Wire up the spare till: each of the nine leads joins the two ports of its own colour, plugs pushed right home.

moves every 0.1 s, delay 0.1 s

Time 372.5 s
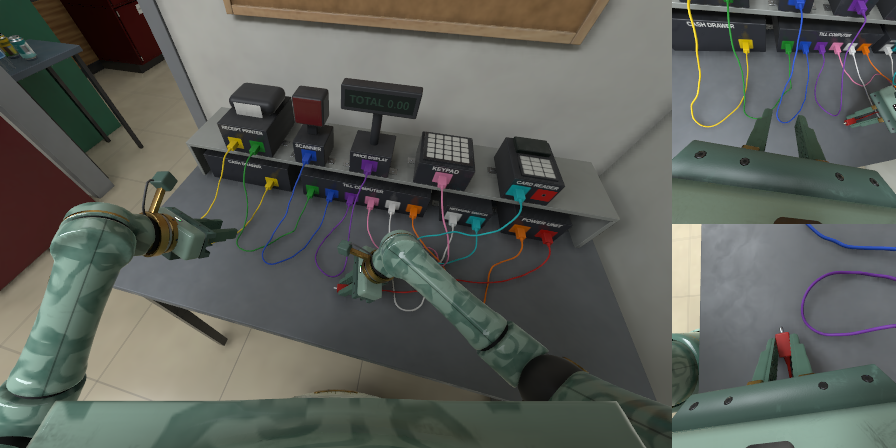C553 R507651312450586505509500600018e582607255 L446609327536573558585500447033e405603236 E500553

R512462502500502504500e517494503
R521457503501504508500
R530457504501505511500
R537459504501506512500
R542462505502508513500e537488480
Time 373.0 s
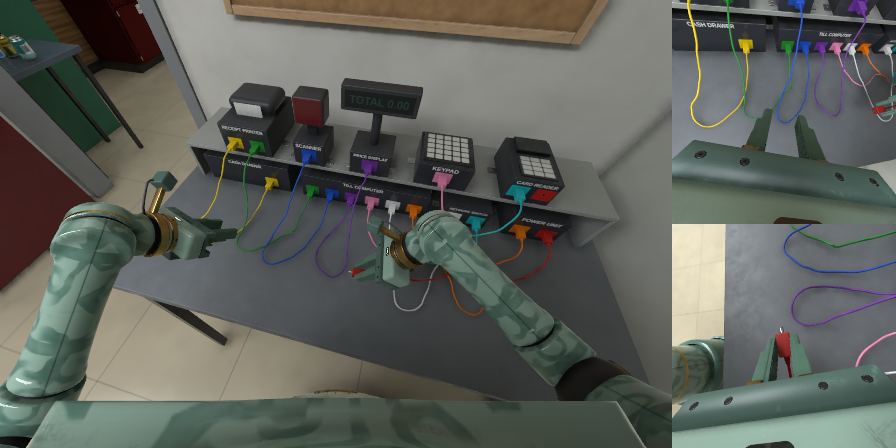C553 R518631314440580510516500599018e593603254 L446609327536573558585500447033e405603236 E500553

R545465506503510512500e535487475
R548468506502512510500e534485473
R551472507502514507500e532483473
R553475507502516506500e529483471
R554479508502519504500e525483469
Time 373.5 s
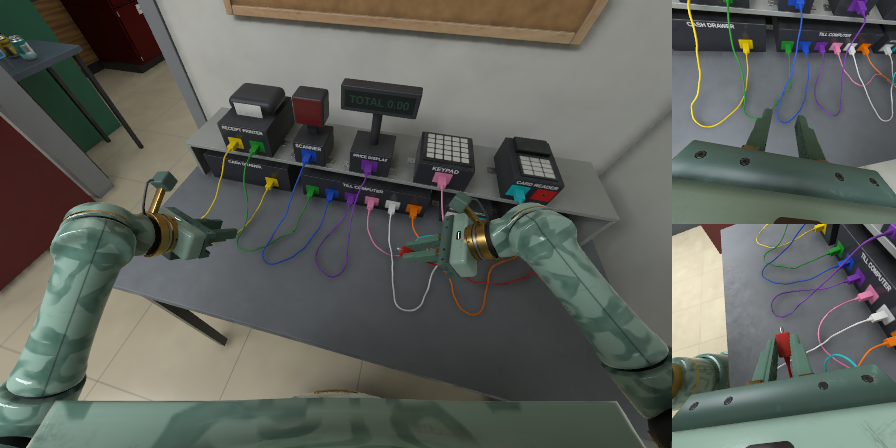C553 R543614317432568527537500593018e612596242 L446609327536573558585500447033e405603236 E500553

R556482508501521502500e520484469
R558484508500525500500e515486469
R560487509499528499500e510489471
R561491509498531498500e506492475
R562495508497533497500e503494480
